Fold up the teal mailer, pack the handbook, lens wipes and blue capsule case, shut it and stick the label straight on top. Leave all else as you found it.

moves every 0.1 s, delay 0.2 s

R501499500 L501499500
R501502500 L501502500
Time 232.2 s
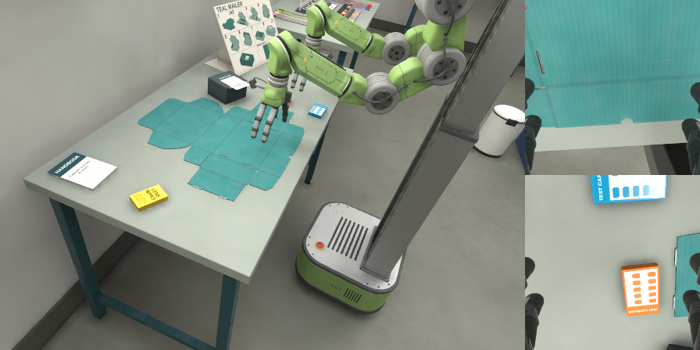C541 R564653579500600500453500412126t518426647i518574647m482574647r482426647e638606568 L526652486500600500547500588126t518574647i518426647m482426647r482574647e601610479

R501509500e500509500 L501509500e500509500
R501516500e500517500 L501516500e500517500
R501518500e500520500 L501518500e499520500
R501513500e499515500 L501512500e499515500
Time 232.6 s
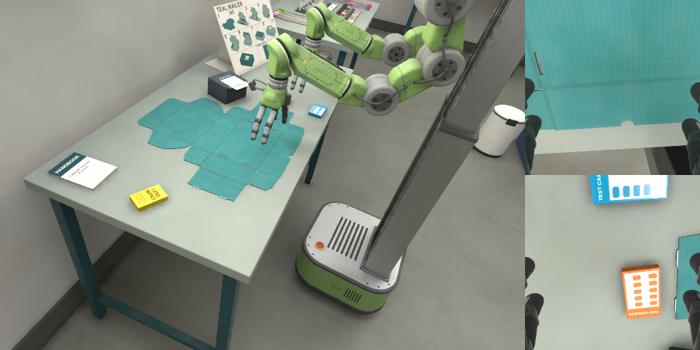C541 R564655579500600500453500412126t518426647i518574647m482574647r482426647e638607568 L526655486500600500547500588126t518574647i518426647m482426647r482574647e601611479

L501505500
hold
hold
hold
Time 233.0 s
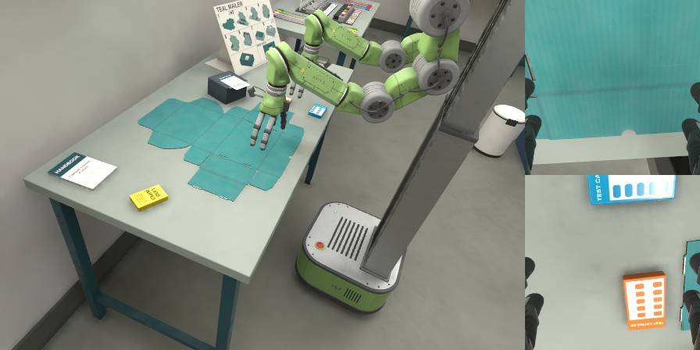C541 R564660579500600500453500412126t518426647i518574647m482574647r482426647e638613568 L526660486500600500547500588126t518574647i518426647m482426647r482574647e601617479

hold
B500501500
B499506503
B498514507
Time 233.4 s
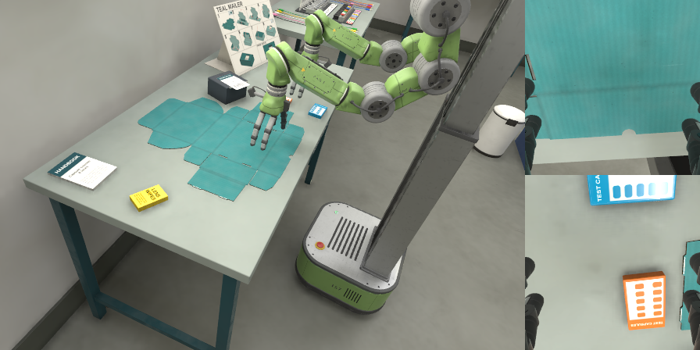C541 R564660579500600500453500412126t518426647i518574647m482574647r482426647e638613568 L526660486500600500547500588126t518574647i518426647m482426647r482574647e601617479

B496524511
B495532515
B494541519
B493548523
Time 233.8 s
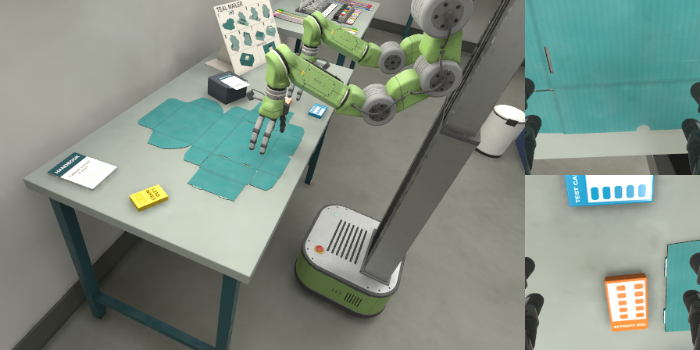C541 R561660572500600499455499411126t518426647i518574647m482574647r482426647e636613563 L525659478500600499545501589126t518574647i518426647m482426647r482574647e600617473

B491554526
B490558528
B490561530
B490563531
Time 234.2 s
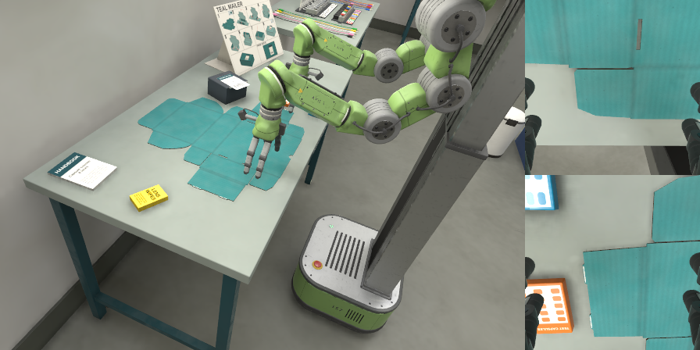C541 R550660544500600500461500408126t518426647i518574647m482574647r482426647e626613543 L521660449500600500539500592126t518574647i518426647m482426647r482574647e596617451

L501499500 B489565532
B489565531
B489563530
B490559528
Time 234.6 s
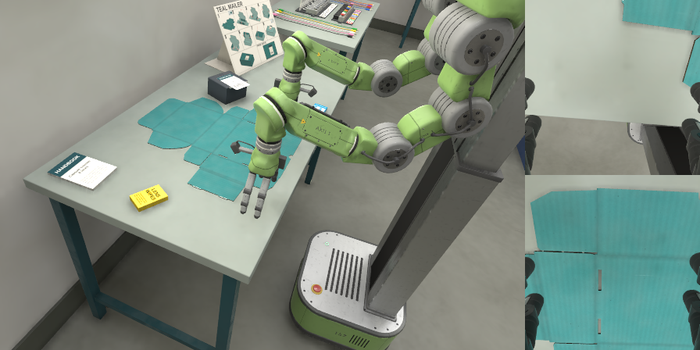C541 R539660509500600500470500405126t518426647i518574647m482574647r482426647e616613515 L519660411500600500530500595126t518574647i518426647m482426647r482574647e594617421

B491555527
B492549524
B493543521
B495536517
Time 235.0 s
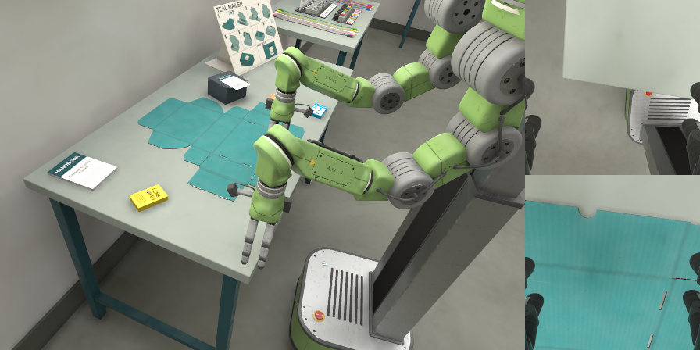C541 R532660475500600500478500402126t518426647i518574647m482574647r482426647e608613487 L520660376500600500522500597126t518574647i518426647m482426647r482574647e594617392

B496527513
B497518509
B499509504
hold
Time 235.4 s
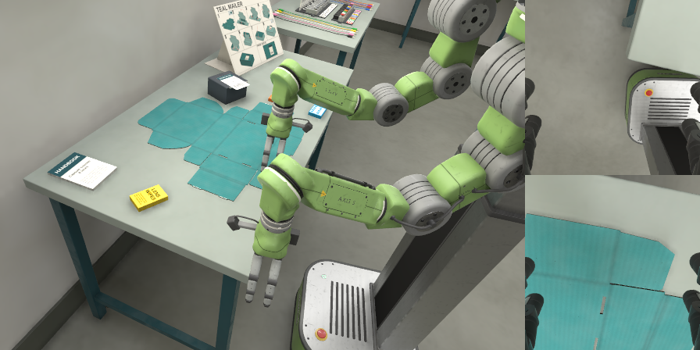C541 R530660456500600500482500402126t518426647i518574647m482574647r482426647e604613470 L522660356500600500518500598126t518574647i518426647m482426647r482574647e595617374

hold
hold
hold
hold
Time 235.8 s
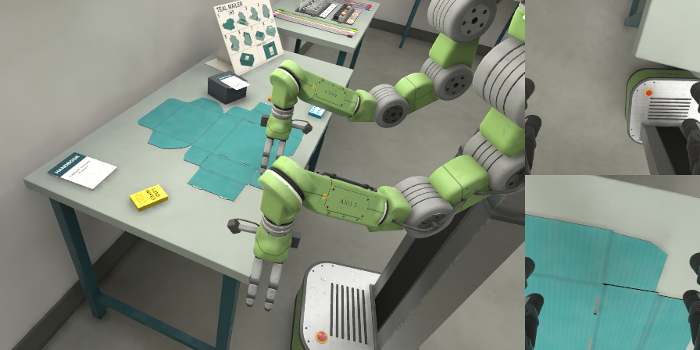C541 R529660456500600500483500402126t518426647i518574647m482574647r482426647e604613468 L522659356500600500518500598126t518574647i518426647m482426647r482574647e595617371

R501499499 Lt500501500i500499500m500499500r500501500
Lt500506497i500494497m500494497r500506497
Lt500515490i500484491m500484491r500516491
Lt500522485i500477486m500477486r500523486
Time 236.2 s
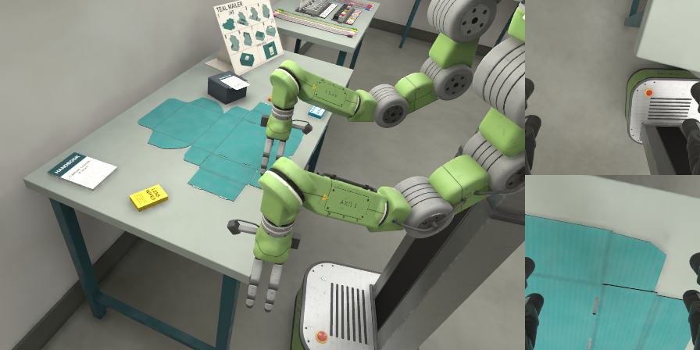C541 R529660455500600500483500402126t518426647i518574647m482574647r482426647e604613468 L522660355500600500517500598126t518575646i518425646m482425646r482575646e595617371

Lt500521484i500478485m500478485r500522485
hold
Lt500504495
hold
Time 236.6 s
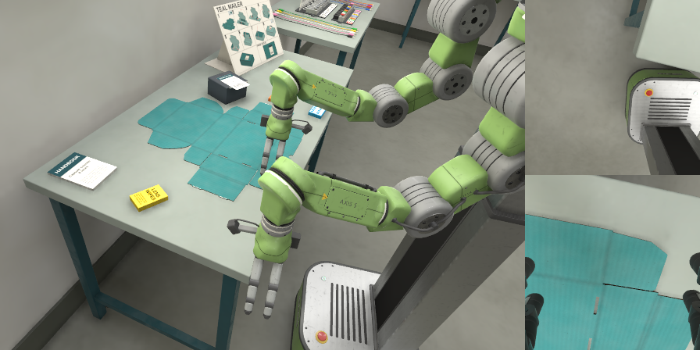C541 R529660455500600500483500402126t518426647i518574647m482574647r482426647e604613468 L522660355500600500517500598126t518599630i518401632m482401632r482599632e595617371

hold
R478497538513490509500t500504500i500496500m500496500r500504500 L486498519500518500500t500496503i500504503m500504503r500496503
R455493574525480518500t500509500i500491500m500491500r500509500 L473497537501536500500t500494505i500506503m500506503r500494503
R449486585530476519500t500511500i500489500m500489500r500511500 L468497547501543500500i500505503m500505503r500495503
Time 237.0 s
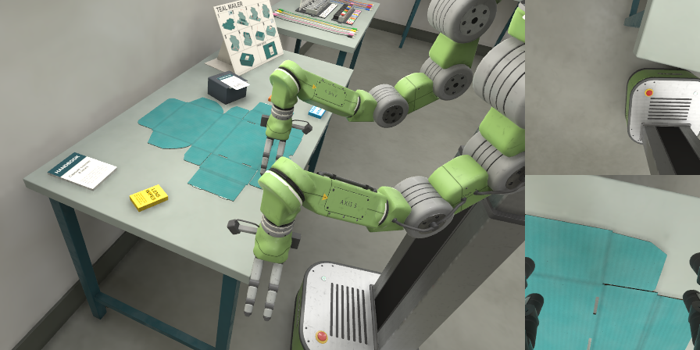C541 R529660456499600501484501401126t518426647i518574647m482574647r482427647e604613468 L522660356500600500519500598126t518600627i518398629m482398629r482602629e595617371

R455480578530478516500t500510500i500489500m500489500r500511500 L471498547501542500500t500500501i500499500m500499500r500501500
R461472572531479514500t500507500i500489500m500489500r500511500 L475498548501541500500t500494504i500508506m500508506r500492506
R464466568532480512500t500506500i500489500m500489500r500511500e502503504 L479497550501541500500t500499500i500503501m500503501r500497501e474500514
R466457568536479510500t500505500i500489500m500489500r500511500 L481496555501543501500t500494503i500507504m500507504r500493504
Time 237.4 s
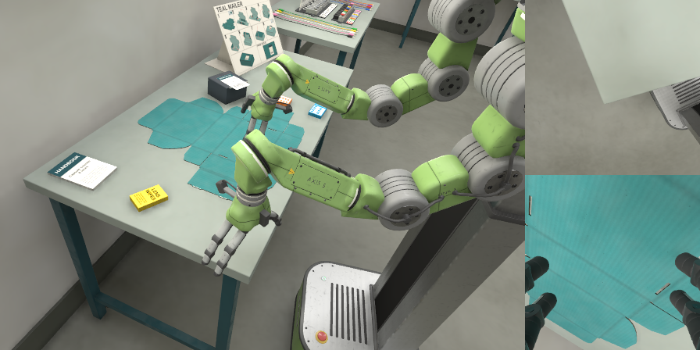C541 R508654490470589535511540409104t518440647i518560647m482560647r482440647e602615470 L509659375501600501572499570126t518596632i518402632m482402632r482598632e585616374

R467450568540478508500t500506500i500489500m500489500r500511500 L482496559501544501500t500488507i500518509m500518509r500482509
R471447560541480507500t500507500i500489500m500489500r500511500 L485496560501543500500t500502499i500498498m500498498r500502498
R476448550539482505500t500508500i500489500m500489500r500511500 L489497560501541500500i500493495m500493495r500507495
R480444543542483503500t500509500i500489500m500489500r500511500 L494498560502540501500
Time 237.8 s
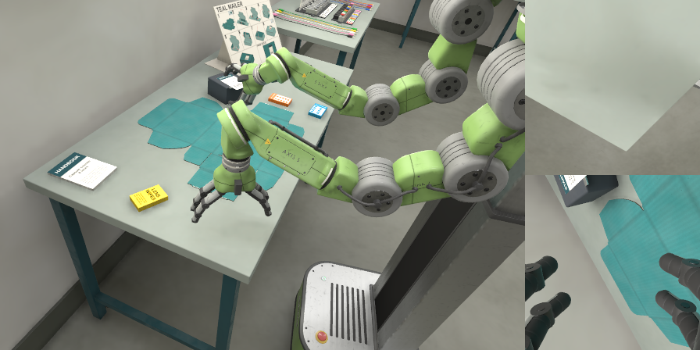C541 R493636519446559561527580446083t518447647i518546647m482546647r482454647e602616473 L501658398501600500599499515126t518585638i518416640m482416640r482584640e574615381

R483441538545483501500t500509500i500489500m500489500r500511500 L498497560502540501500
R487443528544484499500t500509500i500495500m500495500r500505500 L502497564501543501500
R491448520542486498500t500510500i500495500m500495500r500505500 L506496568501544501500
R493451512544487497500t500501499i500497499m500497499r500503499 L510497567501543500500
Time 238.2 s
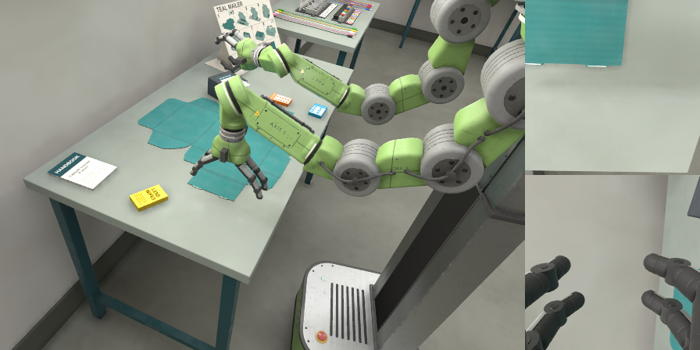C541 R484612536429518568531595507058t518458647i518533647m482533647r482467647e602617477 L498657424501600500590499457126t518594632i518406634m482406634r482594634e567612392

R494453506547488496500t500508498i500484496m500484496r500516496 L513497564501542500500
R497459500546489496500t500503500i500499500m500499500r500501500 L518497562501541501500
R499467494543490495500t500504501 L522497561501540501500
R502475489541491495500t500502500 L526497559501540501500
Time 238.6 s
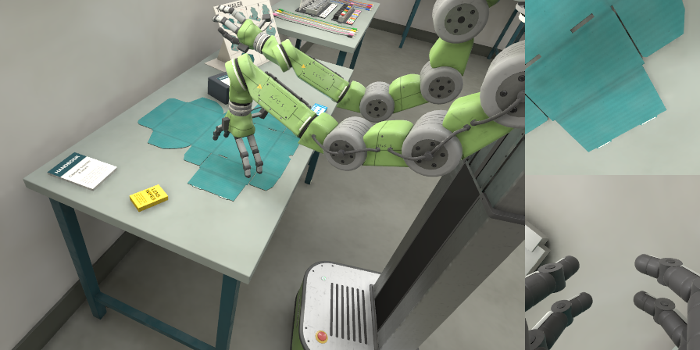C541 R480592541418484554530569566040t518467646i518524645m482524645r482476645e603617480 L502656452502600499548499412126t518594632i518406634m482406634r482594634e564607406

R504481486542491495500t500502500 L529496559501541501500
R505489483545491494500 L534497558501541500500
R507495480547491493500i500501500m500501500 L535501553501538500500
R509503479546491493500 L524522533501524500500
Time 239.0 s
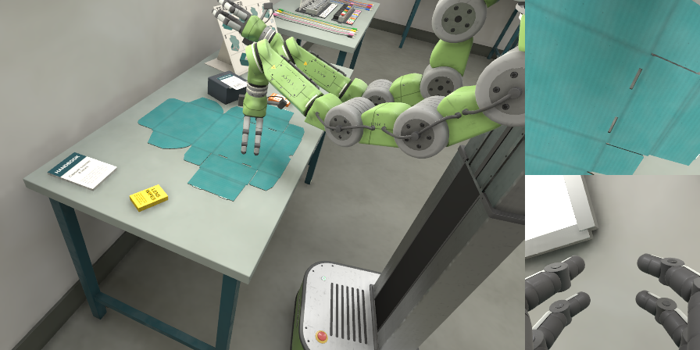C541 R480582535410466528523517596043t518470646i518529647m482529647r482471647e604616483 L513655477500600499491499400126t518594632i518406634m482406634r482594634e565601420

R511510479543490493500e502499509 L509541511501509500500
R514520478544489493500 L501534498
R518528479546488493500 L499513496
R522534483544488493500
